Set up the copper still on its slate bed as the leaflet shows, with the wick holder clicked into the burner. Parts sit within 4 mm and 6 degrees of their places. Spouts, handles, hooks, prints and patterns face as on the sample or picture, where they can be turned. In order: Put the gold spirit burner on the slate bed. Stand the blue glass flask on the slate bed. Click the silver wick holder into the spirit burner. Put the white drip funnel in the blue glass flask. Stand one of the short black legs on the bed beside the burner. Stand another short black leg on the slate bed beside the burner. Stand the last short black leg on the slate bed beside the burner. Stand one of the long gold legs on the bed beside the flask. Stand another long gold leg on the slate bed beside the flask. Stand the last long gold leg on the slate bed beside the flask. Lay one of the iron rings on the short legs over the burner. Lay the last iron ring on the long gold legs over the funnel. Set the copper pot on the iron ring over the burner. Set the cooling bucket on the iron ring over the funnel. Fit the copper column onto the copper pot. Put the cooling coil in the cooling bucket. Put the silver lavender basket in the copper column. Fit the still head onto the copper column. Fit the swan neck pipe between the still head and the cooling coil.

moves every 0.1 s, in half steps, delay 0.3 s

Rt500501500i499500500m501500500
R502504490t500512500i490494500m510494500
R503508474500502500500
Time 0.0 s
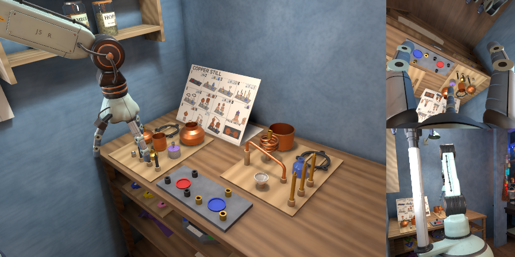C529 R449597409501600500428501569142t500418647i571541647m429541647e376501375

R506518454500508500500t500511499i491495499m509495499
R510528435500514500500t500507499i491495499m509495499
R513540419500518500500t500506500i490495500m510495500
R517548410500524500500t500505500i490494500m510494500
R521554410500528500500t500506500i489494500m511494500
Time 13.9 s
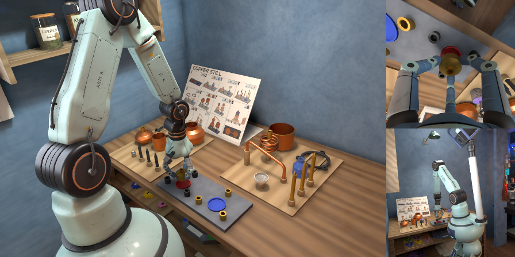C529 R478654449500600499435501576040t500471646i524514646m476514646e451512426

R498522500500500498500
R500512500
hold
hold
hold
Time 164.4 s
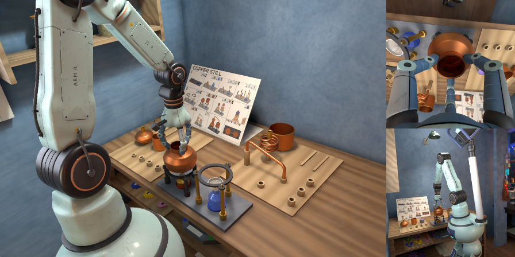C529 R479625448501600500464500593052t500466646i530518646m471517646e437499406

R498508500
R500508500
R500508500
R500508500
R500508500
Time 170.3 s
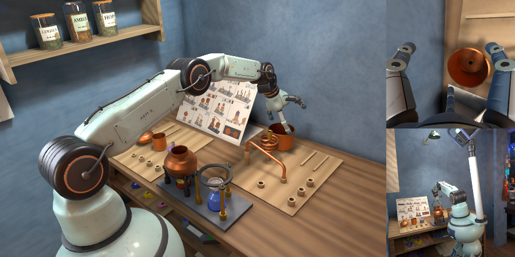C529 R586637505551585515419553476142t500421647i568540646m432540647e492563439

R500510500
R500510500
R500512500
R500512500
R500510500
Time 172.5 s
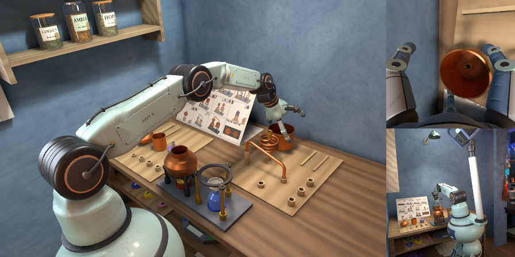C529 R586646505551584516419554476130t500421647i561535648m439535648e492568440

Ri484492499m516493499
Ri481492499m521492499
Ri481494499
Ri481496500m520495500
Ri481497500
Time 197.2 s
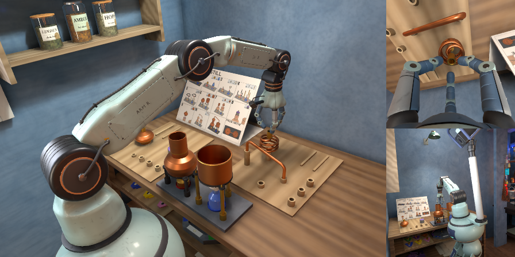C529 R562631480501600500501500600033t500475647i521512646m479512646e494549430

R500508500
hold
hold
Rt500505500i496498500m504498500
hold
Rt500505500i496498500
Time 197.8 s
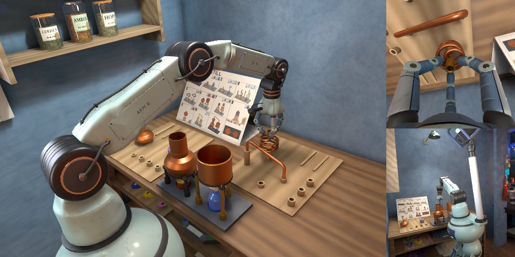C529 R562637480502600501501499600033t500475647i521512646m479512646e493550431

Rt500505500i496498500m504498500
Rt500505500i496498500m504498500
Rt500505500i496498500m504498500
Rt500505500i496497500m504498500
Rt500501500i496497500m504497500
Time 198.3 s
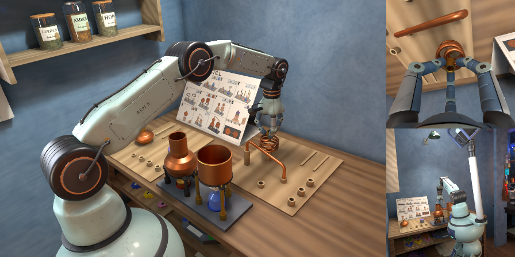C529 R562637480502600501501499600022t500481647i517510646m483510646e493550431

Rt500503498i496497498m503498498
Rt500509495i489494494m510494494
Rt500515492i483491489m517491489
Rt500516492i482490488m518490489
Rt500515493
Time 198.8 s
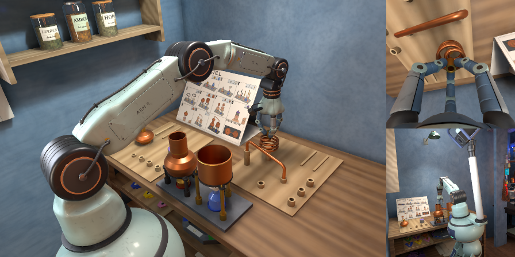C529 R562636480502600501501499600016t500484647i514508647m486508647e493550431

Rt500514493
hold
hold
R500482502
R500462500
R500440500
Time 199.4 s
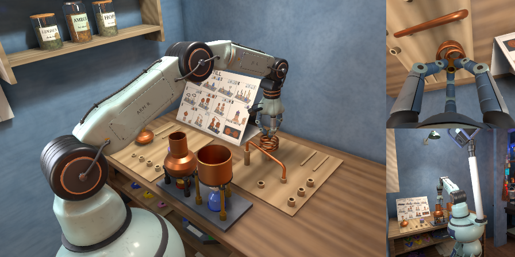C529 R562637480502600501501499600013t500486646i513508646m487507646e494550431

R496422497
R486408489
R474406477
R454416461500498502500
R440432450
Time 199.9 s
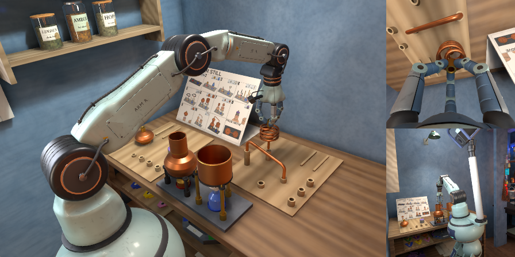C529 R561623480502600501501499600013t500486646i513508646m487507646e492545429

R431444444
R428452440500498502500
R426452437
R428446438500498502500
R434442441
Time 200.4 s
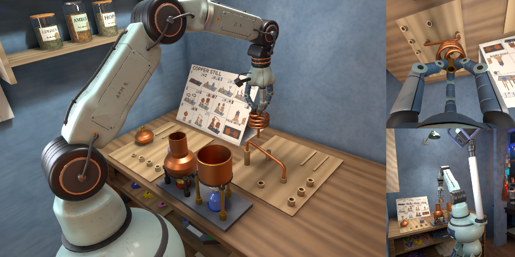C529 R547603468502600501500499600013t500486646i513508646m487507646e479523421

R438440440500498502500
R443442436
R444446430500498502500
R445452425i483489489m518491489
R444456420
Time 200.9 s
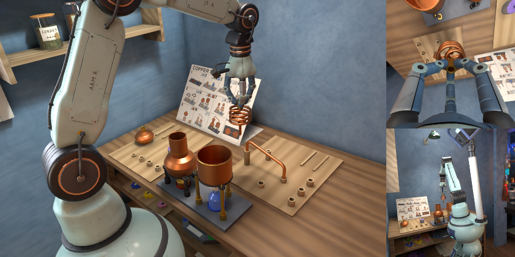C529 R529589451501600502498498600013t500486646i513508646m487507646e459504407

R444470418500498502500
R446488419
R456522431
R469554449
R483566470
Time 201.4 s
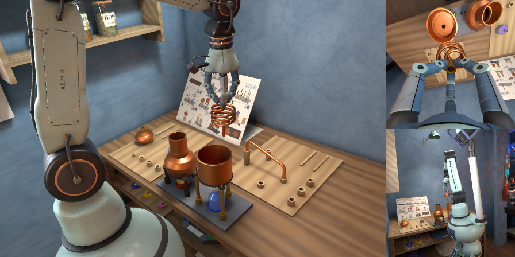C529 R514578430501600503496497600013t500486646i513508646m487508646e439495393

R490560486
R497544495
R498530498
R500514500500500502500
hold
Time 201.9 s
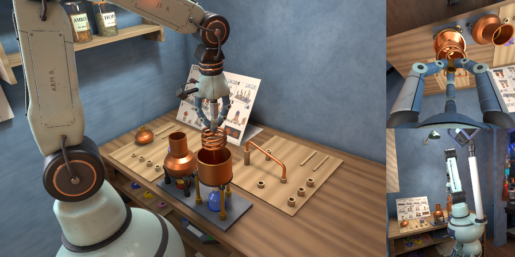C529 R507592420500600502496498600013t500486646i513508646m487508646e434494389

R500498500
hold
hold
hold
R498510498500498498500
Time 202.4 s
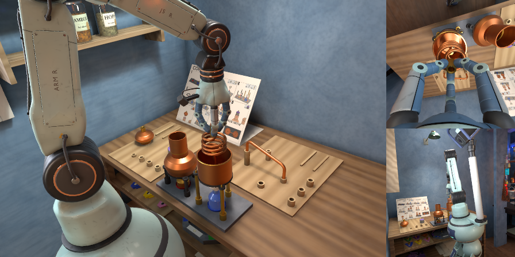C529 R507595420499600502496498600013t500486646i513508646m487508646e436494390

R496520497498496498500
R496520497
R498516498500498498500
hold
hold
hold
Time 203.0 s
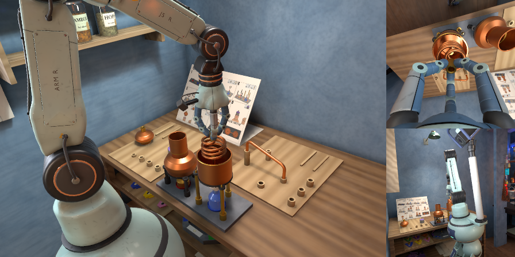C529 R507598420500600501494499600013t500486646i513508646m487508646e436494390

hold
hold
R500502500
R498506500498500500500
R498508500
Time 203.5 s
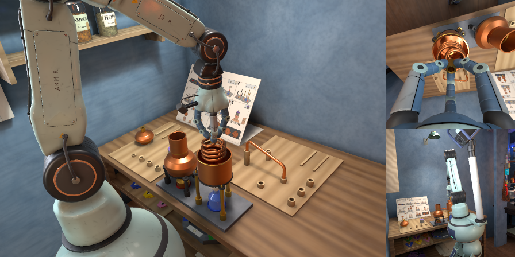C529 R507599420501600502494498600013t500486646i513508646m487508646e436494390

R500510500
R502510500500502500500
R500510500
R500510498m518492489
R500510498
